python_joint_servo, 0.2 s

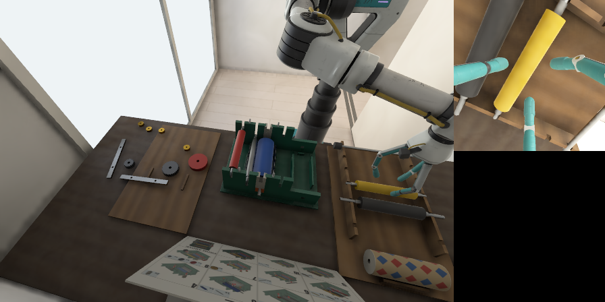R joints 96 6 -101 75 -85 81 69, 527 126 81, 0 0 -100, -100 1 0, 62, tips 0 -38 200, 32 19 199, -32 19 200. Torso joints 311. Base. Camera 947 -266 644, -61 -17 -77, -22 97 -4
arm.servo_j([1.682, 0.106, -1.760, 1.314, -1.489, 1.405, 1.205])
arm.gripper.move(0.062)
arm.move_thumb(0.000, -0.038, 0.200)
arm.move_index(0.032, 0.019, 0.199)
arm.move_middle(-0.032, 0.019, 0.200)
torso.move(0.311)
base.move(0.000, 0.000, 0.000)

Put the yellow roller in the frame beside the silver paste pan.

arm.servo_j([1.664, 0.101, -1.779, 1.307, -1.500, 1.381, 1.203])
arm.move_thumb(0.000, -0.037, 0.200)
arm.move_index(0.032, 0.018, 0.200)
arm.move_middle(-0.032, 0.018, 0.200)
